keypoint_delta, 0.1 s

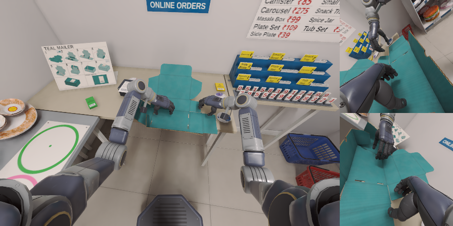R 206 553 478, -12 97 20, -73 -23 65, 47, tips 15 16 125, 21 78 126, 4 78 125, -12 78 122, -28 80 109. L -37 563 470, -1 99 14, -100 0 -7, 67, tips 15 -6 125, 21 -88 125, 4 -88 125, -13 -89 121, -28 -91 109. Base. Head 0 50. Camera 1470, 0 77 64, 100 0 0

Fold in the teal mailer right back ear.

R537504506485502499492492515t500499500i500500500m500500500r500500500l500500500 L499529500501500500501499500t500500500i500500500m500500500r500501500l500499500 B500500500
